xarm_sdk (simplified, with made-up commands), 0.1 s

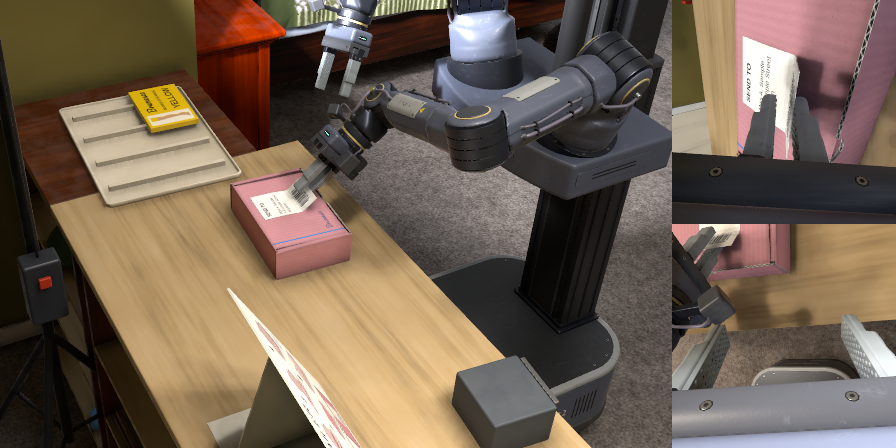R 404 -194 914, 45 28 -85, 1 -95 -31, 90. L 544 -47 803, 76 -4 -65, -65 3 -76, 12. Base. Camera 1266 1276 1870, -41 -68 -61, -87 49 4
right.set_servo_cartesian([404.3, -193.9, 914.0, -160.1, -25.6, -8.3])
right.set_gripper_position(692)
left.set_servo_cartesian([544.4, -46.7, 802.6, -130.3, -0.3, -92.8])
left.set_gripper_position(93)
base.move(0.0, 0.0, 0.0)

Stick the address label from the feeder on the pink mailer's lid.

right.set_servo_cartesian([404.4, -194.1, 913.9, -160.1, -25.6, -8.3])
left.set_servo_cartesian([544.4, -46.9, 802.6, -130.3, -0.3, -92.7])
left.set_gripper_position(97)
